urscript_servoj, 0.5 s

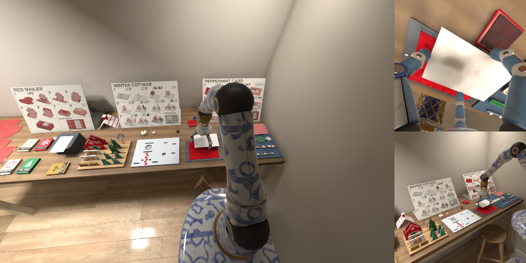R joints -8 36 -1 102 1 42 97, 529 64 47, 0 1 -100, 0 -100 -1, 110, tips 0 -63 147, 55 31 146, -55 31 147. Torso joints 505. Base. Head -5 49. Camera 18 145 726, 65 -6 -76, -9 -100 0
servoj([-0.1386, 0.6349, -0.0101, 1.7747, 0.0190, 0.7275, 1.6878])
rq_move(58)
set_thumb([0.000, -0.063, 0.147])
set_index([0.055, 0.031, 0.146])
set_middle([-0.055, 0.031, 0.147])
set_torso([0.505])
set_base([0.000, 0.000, 0.0000])
set_head([-0.0864, 0.8579])

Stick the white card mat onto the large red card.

servoj([-0.1766, 0.6011, -0.0103, 1.8839, 0.0243, 0.6530, 1.7204])
rq_move(85)
set_thumb([0.000, -0.060, 0.147])
set_index([0.049, 0.028, 0.147])
set_middle([-0.048, 0.028, 0.147])
set_base([0.000, 0.000, 0.0001])
